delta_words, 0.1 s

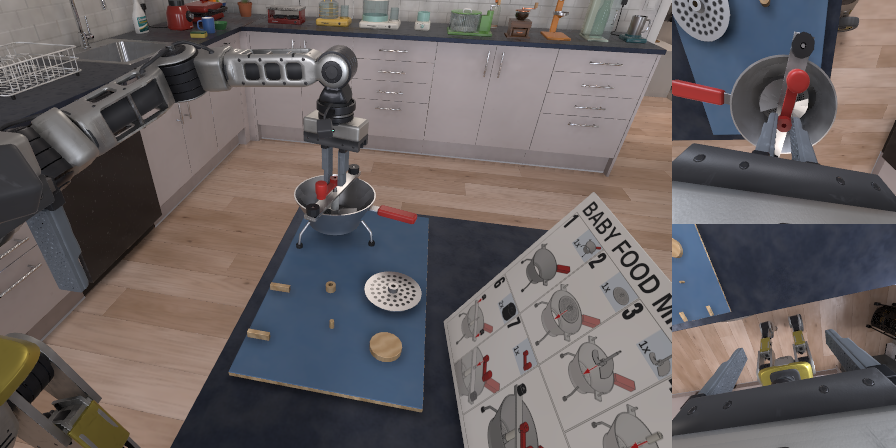R -213 216 181, 0 100 0, -18 0 -98, 110. L 4 384 722, 0 100 0, -90 0 44, 19. Base. Camera 1438, 1 57 83, 100 -2 0

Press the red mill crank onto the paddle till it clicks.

R right 0 L down 5 close 19 B500500500
